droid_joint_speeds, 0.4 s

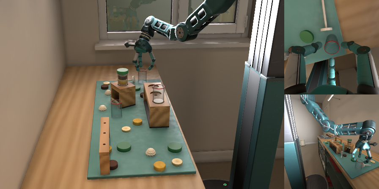R joints 59 40 56 40 -100 87, 398 -392 107, 0 0 -100, -77 -64 0, 59, tips 0 -38 153, 33 19 153, -32 19 153. Torso joints 787. Base. Camera 599 1333 703, -10 -91 -40, -99 11 0

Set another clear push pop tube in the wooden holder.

[-0.01, 0.08, -0.51, -0.03, 0.33, -0.27, 0.60, 0.000, 0.000, 0.000, 0.000, 0.000, 0.000, 0.000, 0.000, 0.000, 0.000, 0.000, 0.000, 0.000]
